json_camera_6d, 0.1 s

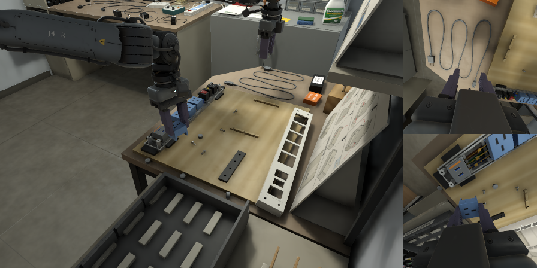R -65 -21 712, 13 84 53, 77 -42 48, 39. L 239 -301 982, 2 78 63, -51 55 -66, 47. Base. Camera 531, -3 -78 -63
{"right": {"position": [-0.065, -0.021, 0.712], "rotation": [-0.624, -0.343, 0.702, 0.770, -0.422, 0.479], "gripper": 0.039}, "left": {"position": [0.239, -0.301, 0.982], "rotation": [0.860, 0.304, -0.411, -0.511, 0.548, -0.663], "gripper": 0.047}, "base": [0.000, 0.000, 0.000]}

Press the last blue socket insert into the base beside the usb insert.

{"right": {"position": [-0.074, -0.035, 0.731], "rotation": [-0.363, -0.478, 0.800, 0.929, -0.253, 0.271], "gripper": 0.000}, "left": {"position": [0.239, -0.301, 0.982], "rotation": [0.860, 0.304, -0.411, -0.511, 0.548, -0.663], "gripper": 0.047}, "base": [0.000, 0.000, 0.000]}
